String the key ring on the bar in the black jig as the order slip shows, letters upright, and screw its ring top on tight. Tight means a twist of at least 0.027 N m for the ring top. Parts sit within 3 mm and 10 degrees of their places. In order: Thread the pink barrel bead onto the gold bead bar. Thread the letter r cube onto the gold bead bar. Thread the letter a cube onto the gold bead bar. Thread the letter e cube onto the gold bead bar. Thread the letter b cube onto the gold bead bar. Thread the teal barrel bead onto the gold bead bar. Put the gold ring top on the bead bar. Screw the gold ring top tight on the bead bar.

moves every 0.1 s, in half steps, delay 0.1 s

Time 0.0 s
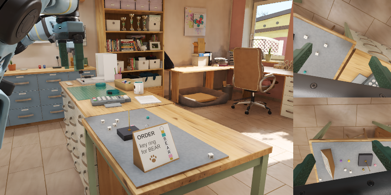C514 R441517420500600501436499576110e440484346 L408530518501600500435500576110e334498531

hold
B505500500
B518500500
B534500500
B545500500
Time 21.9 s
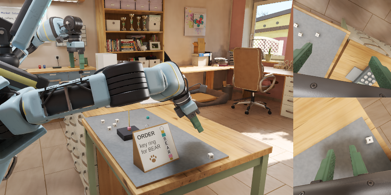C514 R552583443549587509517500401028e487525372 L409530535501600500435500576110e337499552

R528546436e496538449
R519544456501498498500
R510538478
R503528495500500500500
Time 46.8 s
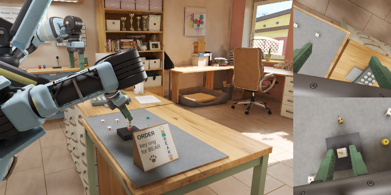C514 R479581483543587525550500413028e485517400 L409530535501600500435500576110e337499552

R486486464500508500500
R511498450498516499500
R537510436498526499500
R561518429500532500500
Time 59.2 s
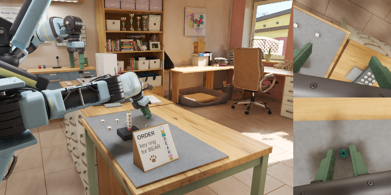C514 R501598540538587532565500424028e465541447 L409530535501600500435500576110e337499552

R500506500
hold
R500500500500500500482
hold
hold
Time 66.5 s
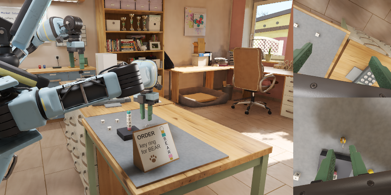C514 R499589494499600500582500443028e483530419 L409530535501600500435500576110e337499552

R503514499
hold
R500500500500500500500
hold
R500500500500502500500
R500500500500508500500
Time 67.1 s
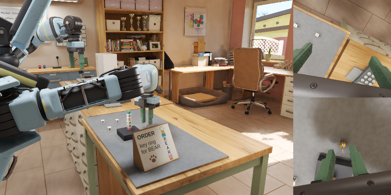C514 R499591494500600500582500443028e483531419 L409530535501600500435500576110e337499552

R498504499500518500500
R498512499501524498500
R499518497501524498500
R499528497500516500500
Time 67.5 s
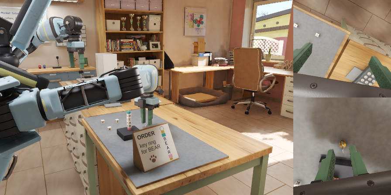C514 R499592494500600500575500434028e483531419 L409530535501600500435500576110e337499552

R500536500e501514503
R500536500e500510504
R500528500
R500516500
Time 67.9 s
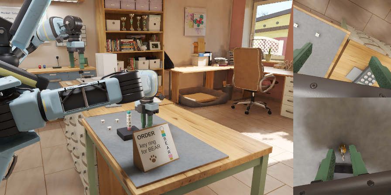C514 R499599493500600500571500429028e484533419 L409530535501600500435500576110e337499552

hold
hold
R500500500500500500482
hold
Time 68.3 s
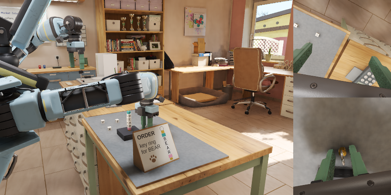C514 R499601493500600500571500429028e484534419 L409530535501600500435500576110e337499552

hold
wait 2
R498500499500500500496
R500500500500500500504
R500500500
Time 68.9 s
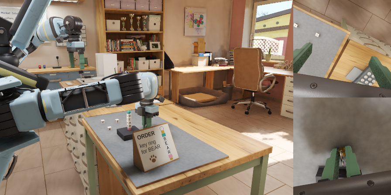C514 R499601493500600500571500429013e484534419 L409530535501600500435500576110e337499552

hold
R500498500
R500490500
R500476500
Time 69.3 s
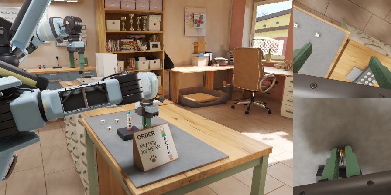C514 R499600493500600500571500429013e484534419 L409530535501600500435500576110e337499552

R495456497500502500500
R489436495500506500500
R477422489500510500500e497452483
R466416484500514500500
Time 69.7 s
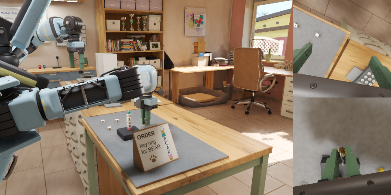C514 R496587492500600500568500426013e483527416 L409530535501600500435500576110e337499552

R459416478498516499500
R456418477499516502500
R451426477499516502500e493456472
R452438475500516500500e493458479
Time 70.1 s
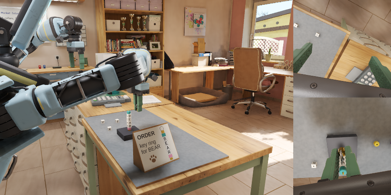C514 R487570487500600500558500419013e483517410 L409530535501600500435500576110e337499552

R459458478498512499500e494470480
R468476484500508500500
R482496491499504502500
R495508497
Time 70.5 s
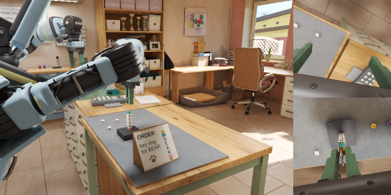C514 R480564484500600500553500415013e482513407 L409530535501600500435500576110e337499552

hold
R500504500
hold
hold
R498510499
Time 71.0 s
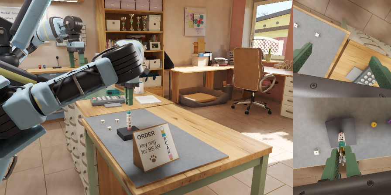C514 R479565484500600500553500415013e482514407 L409530535501600500435500576110e337499552

R495518497
R495520497
R498516499
R500512500
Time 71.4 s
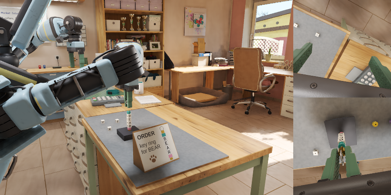C514 R479568483500600500553500415013e483515407 L409530535501600500435500576110e337499552

R500510500
R500508500
R500506500
hold
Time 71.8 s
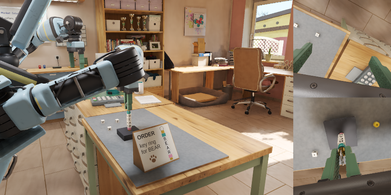C514 R479570483500600500553500415013e483516407 L409530535501600500435500576110e337499552

hold
hold
R500500500500518500490
R500502500501550498500
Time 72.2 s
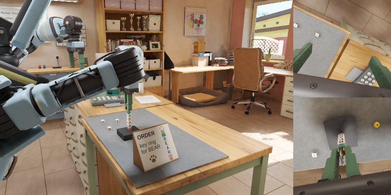C514 R479571483500600500553500415013e483516407 L409530535501600500435500576110e337499552

R500504500501572498500
R501504498500578500500
R501504498500578500500
R501504498498580499500
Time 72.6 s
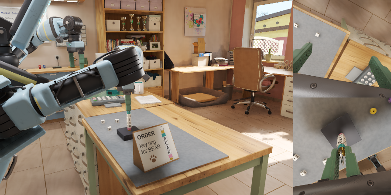C514 R479571483500600501502501400013e483516406 L409530535501600500435500576110e337499552

R501504498498580499500
R501504498498578499500
R501502498498578499500
R501502498498580499500
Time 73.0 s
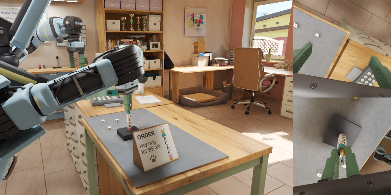C514 R479571483500600501446501416013e483514406 L409530535501600500435500576110e337499552

R501502498498580499500
R499504497498580499500
R498502499498578499500
R500502500498578499500
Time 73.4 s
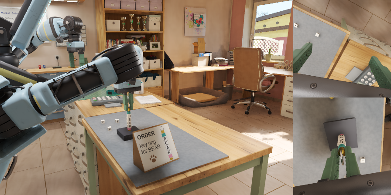C514 R479571483500600500411501454013e482514406 L409530535501600500435500576110e337499552

R500502500498580499500
R501504498500580500500
R501502498500580500500
R501502498500578500500
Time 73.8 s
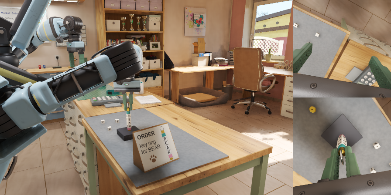C514 R479571483500600500402500519013e482512406 L409530535501600500435500576110e337499552

R500502500498578499500
R500504500498580499500
R501502498499580497500
R501502498499578497500
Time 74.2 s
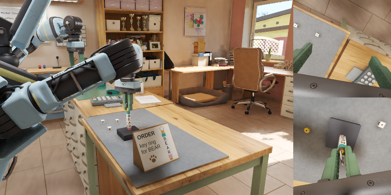C514 R478571483500600500424500565013e481511407 L409530535501600500435500576110e337499552

R501502498498572499500
R501502498498544499500
hold
hold
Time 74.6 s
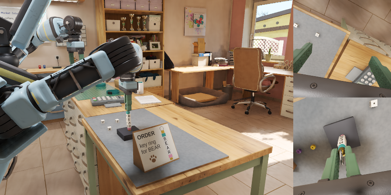C514 R478571483500600500463500593013e480509407 L409530535501600500435500576110e337499552

R503502499498500499513e495492502
hold
hold
R499500502500498500500
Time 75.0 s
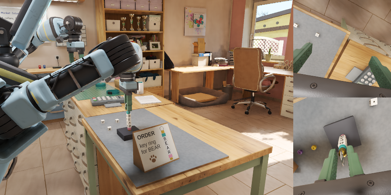C514 R479571483500600499464501593026e480508407 L409530535501600500435500576110e337499552

R499500502500498500513
R500500500500468500500
R500498500500422500500
R500500500501392503500e509518500
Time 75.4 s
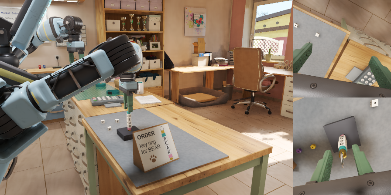C514 R479571483500600499455501589039e480509407 L409530535501600500435500576110e337499552

R499500502501382503500
R500500500500382500500
R500500500500382500500e507518499
R500500500499382502500
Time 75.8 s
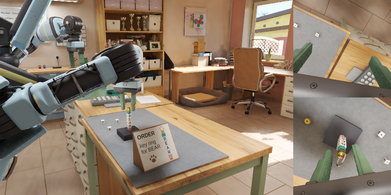C514 R479571483500600500403500526039e482514407 L409530535501600500435500576110e337499552

R499500502501382503500e506516501
R500500500501382503500
R500498500502380501500e506516501
R500502500500382500500
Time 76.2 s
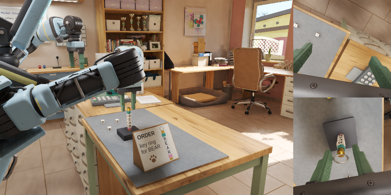C514 R478571483499600500425500434039e484519406 L409530535501600500435500576110e337499552

R500500500500382500500e504512502
R500500500500382500500
R502498501502382501469
R500502500499414502500e502508501
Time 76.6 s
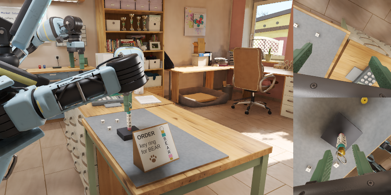C514 R479571483500600500493500400039e485521407 L409530535501600500435500576110e337499552

R500500500500460500500
R499500502500490500500
hold
R500500500500530500500
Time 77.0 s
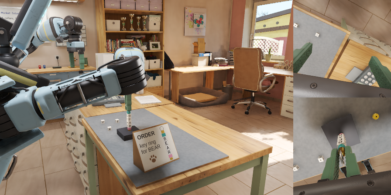C514 R479571483500600500532500405013e485522407 L409530535501600500435500576110e337499552

R500500500501578498500
R500500500501610498500e496486498
R500500500500616500500
R500500500500618500500e495482497
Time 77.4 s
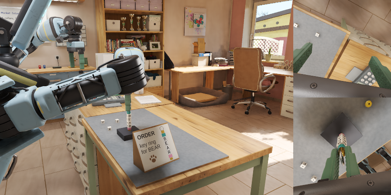C514 R479571483500600500473500404013e485520406 L409530535501600500435500576110e337499552

R501500498498618499500
R499500497498620499500e493480501
R501500498498618499500
R500500500498618499500e492480503
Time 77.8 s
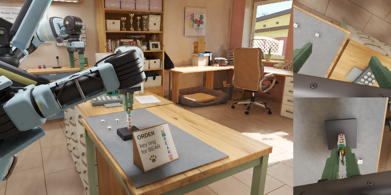C514 R479571483500600501414500449013e484517406 L409530535501600500435500576110e337499552

R498500499498618499500
R498500499498618499500e490478502
R501500498498618499500
R500500500499618497500
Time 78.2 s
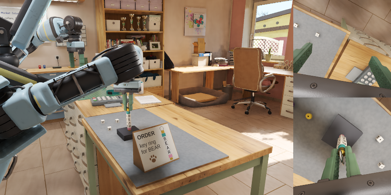C514 R478571483500600500410500544013e481512407 L409530535501600500435500576110e337499552

R500500500499618497500e488476501
R501500498501590498500
R501500498500542500500
hold
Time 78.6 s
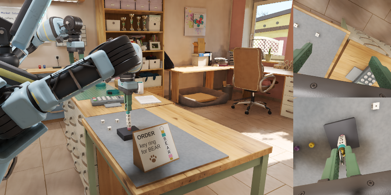C514 R478571483500600500459500591013e480509407 L409530535501600500435500576110e337499552

hold
R500500500498498499513
hold
hold
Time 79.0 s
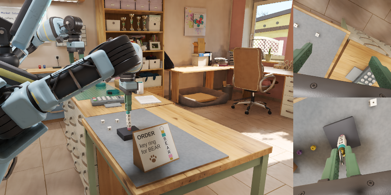C514 R478571483500600499463500593025e480509407 L409530535501600500435500576110e337499552

hold
R500500500500500500513
R500500500500472500500
R500500500502430501500e506512496
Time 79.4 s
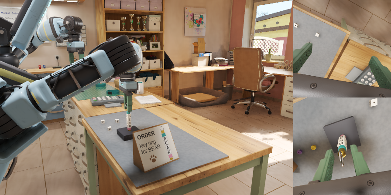C514 R479571483500600499461501592039e480509407 L409530535501600500435500576110e337499552

R500500500502402501500
R500498500500394500500e508516497
R502500501500394500500
R502500501502392501500e508516497
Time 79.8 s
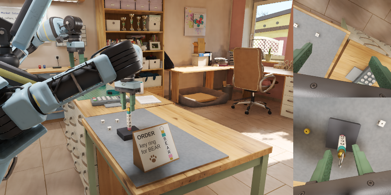C514 R478571483500600500415500553039e481512407 L409530535501600500435500576110e337499552

R500502500500392500500
R497500501500392500500
R499500502499394502500e506518501
R500500500499392502500
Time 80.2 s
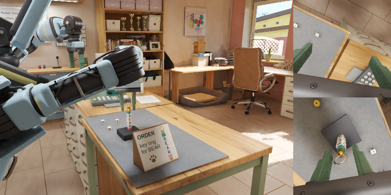C514 R478571483500600501403501476039e483516406 L409530535501600500435500576110e337499552

R500500500502392501500e505514498
R500500500502392501500
R500500500500394500500e504512502
R500500500500392500500
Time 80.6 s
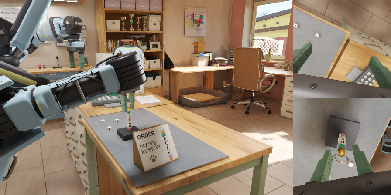C514 R478571483499600501459501409039e485520406 L409530535501600500435500576110e337499552

R500500500500392500500e504514502
R500500500500394500469
R500498500502422501500e502506501
R500500500500462500500
